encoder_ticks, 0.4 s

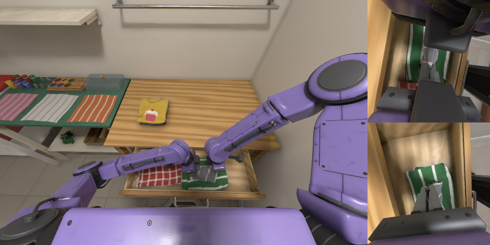R joints 123 15 31 132 -76 -55 22, 311 -170 821, -1 -23 -97, -100 -1 1, 10. L joints 36 26 107 119 -104 -93 18, 309 -65 816, -2 -43 -90, -100 0 2, 6. Torso joints 754. Base. Head 0 54. Camera 123 0 1460, 58 0 -81, 0 -100 0
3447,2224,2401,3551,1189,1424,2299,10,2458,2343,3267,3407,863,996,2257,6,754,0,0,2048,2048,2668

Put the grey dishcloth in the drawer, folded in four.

3415,2162,2371,3543,990,1439,2497,6,2429,2351,3243,3395,689,1063,2205,3,754,0,0,2048,2050,2667
